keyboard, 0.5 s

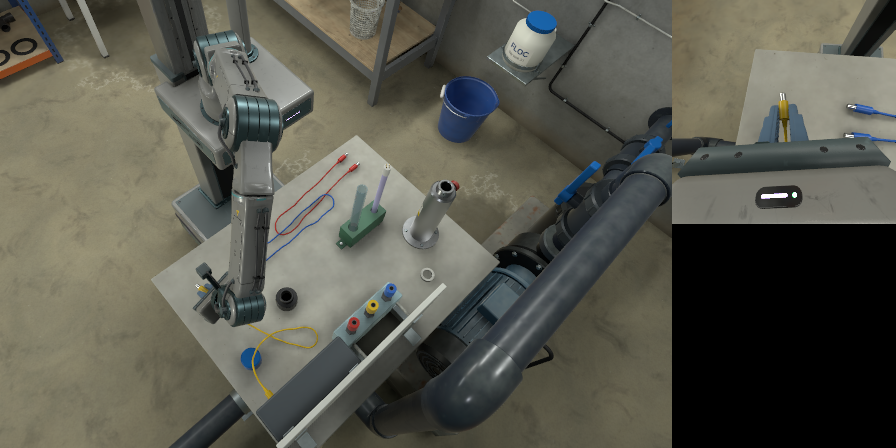R -240 1008 331, -53 76 38, 59 1 81, 12. Base. Camera 1867, 7 88 46, 100 -7 0

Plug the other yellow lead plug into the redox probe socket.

> d56 r79 s6 k13 e2 l15 x12
